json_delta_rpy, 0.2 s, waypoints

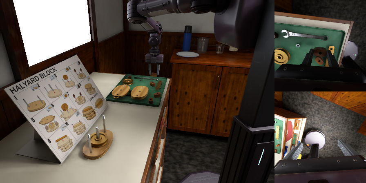R 457 -166 1242, 0 0 -100, 0 -100 0, 110. L 504 283 930, 0 -1 -100, -40 -92 0, 41. Base. Camera -689 613 1371, 89 -16 -42, -18 -98 0

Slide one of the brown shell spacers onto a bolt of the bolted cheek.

{"right": {"position": {"x": 0.1, "y": -0.4, "z": -0.1}, "rotation": {"roll": 0.0, "pitch": -0.1, "yaw": 0.0}}, "left": {"position": {"x": -14.2, "y": 9.2, "z": 2.0}, "grip": 0.28}}
